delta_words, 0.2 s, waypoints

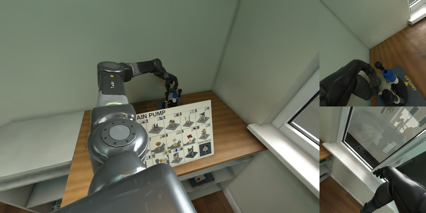R 498 177 -88, 0 100 0, 91 0 42, 96, tips 15 -12 123, 21 106 124, 4 106 125, -13 107 122, -28 104 102. L 81 479 732, 7 100 3, -87 8 -48, 27, tips 15 -25 124, 24 -68 126, 6 -67 125, -10 -43 56, -22 -42 51. Base. Head 65 41. Camera 1485, 0 65 76, 100 0 0

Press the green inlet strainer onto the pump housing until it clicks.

R right 0 tipaway 0t500500500 L down 5 close 14t502486497i499509498m500505498r500500500l500500500 B501500500
